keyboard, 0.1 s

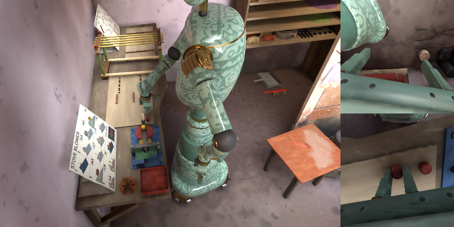R -198 1182 1128, -1 100 0, 13 0 -99, 23. L 116 1224 694, -5 100 5, -20 4 -98, 110. Base. Camera 2020, -3 73 68, 100 4 0

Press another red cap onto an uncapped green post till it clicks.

R> r15 w8 x23
